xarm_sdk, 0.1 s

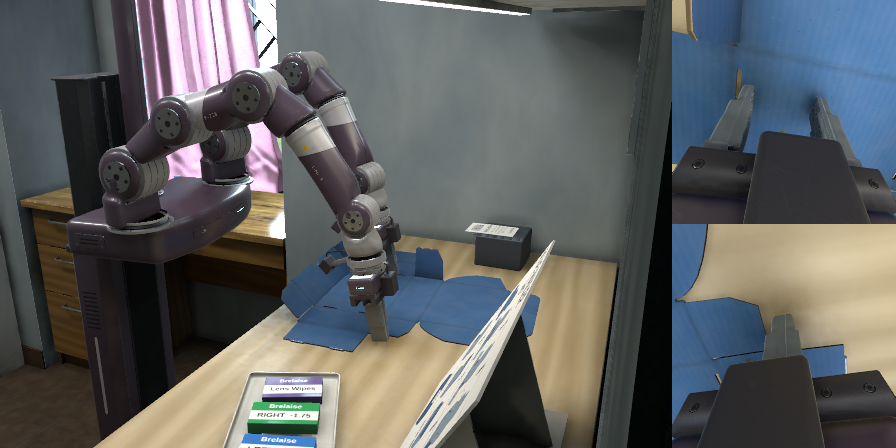R 560 -209 14, 18 -2 -98, -9 -100 0, 0. L 511 62 18, 22 -1 -98, -7 -100 0, 60. Base. Camera 797 -1186 535, -29 91 -30, 95 30 -2
right.set_servo_cartesian([560.0, -208.7, 14.3, -180.0, -10.2, -5.4])
right.set_gripper_position(0)
left.set_servo_cartesian([511.4, 62.0, 17.5, -179.9, -12.6, -4.1])
left.set_gripper_position(543)
base.move(0.0, 0.0, 0.0)

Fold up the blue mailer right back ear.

right.set_servo_cartesian([560.4, -201.9, 13.4, -180.0, -10.2, -5.4])
left.set_servo_cartesian([510.2, 61.9, 12.6, -179.8, -12.4, -4.2])
base.move(0.1, 0.0, 0.0)
